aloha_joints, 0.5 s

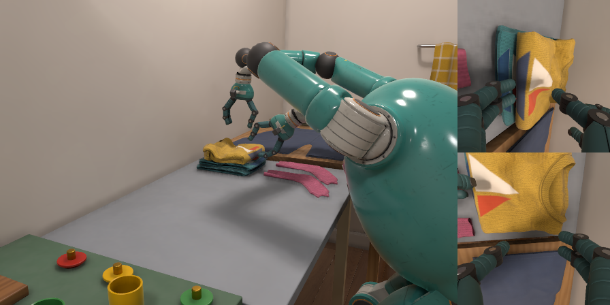R joints 135 56 -90 69 106 -89 31, 647 -170 150, 10 1 -100, 98 18 10, 67, tips 0 -43 146, 12 42 147, -12 42 147. L joints 149 17 -105 100 -111 84 127, 526 -103 91, 76 13 -63, 63 10 77, 50, tips 0 34 145, 12 -33 146, -12 -33 147. Torso joints 328. Base. Camera -163 1045 425, 56 -79 -26, -82 -58 -1
[2.608, 0.302, -1.829, 1.744, -1.945, 1.474, 2.215, 0.39, 0.000, 0.034, 0.145, 0.012, -0.033, 0.146, -0.012, -0.033, 0.147, 2.355, 0.979, -1.572, 1.204, 1.847, -1.545, 0.544, 0.54, 0.000, -0.043, 0.146, 0.012, 0.042, 0.147, -0.012, 0.042, 0.147, 0.328, 0.000, 0.000, 0.000]

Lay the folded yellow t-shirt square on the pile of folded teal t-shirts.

[2.594, 0.307, -1.840, 1.722, -1.960, 1.458, 2.196, 0.40, 0.000, 0.034, 0.145, 0.012, -0.033, 0.146, -0.012, -0.033, 0.146, 2.355, 0.979, -1.572, 1.204, 1.847, -1.545, 0.544, 0.54, 0.000, -0.043, 0.146, 0.012, 0.042, 0.146, -0.012, 0.042, 0.147, 0.328, 0.000, 0.000, 0.000]
